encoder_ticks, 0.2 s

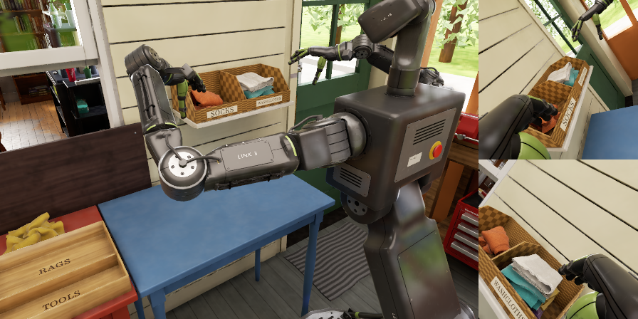R joints 81 60 -53 122 62 -55 36, 511 -147 1251, 50 29 -82, 70 42 58, 96, tips 15 -12 123, 21 106 124, 4 106 125, -13 106 122, -27 102 104. L joints 66 77 -30 93 125 -80 -36, 436 351 1249, 21 -32 -92, -50 78 -38, 96, tips 15 12 123, 21 -106 124, 4 -106 125, -13 -106 121, -27 -102 104. Torso joints 473. Base. Camera -411 733 1536, 75 -48 -46, -54 -84 -2
2964,2726,1449,3438,2756,1419,2463,96,15,-12,123,21,106,124,4,106,125,-13,106,122,-27,102,104,2801,2930,1710,3102,3469,1137,1638,96,15,12,123,21,-106,124,4,-106,125,-13,-106,121,-27,-102,104,473,0,0,2048

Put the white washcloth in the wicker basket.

2982,2765,1460,3432,2882,1404,2378,96,15,-12,123,21,105,124,4,106,125,-13,107,122,-28,104,102,2795,2937,1712,3107,3475,1140,1636,96,15,12,122,21,-106,124,4,-106,126,-12,-107,121,-28,-104,103,473,0,0,2048
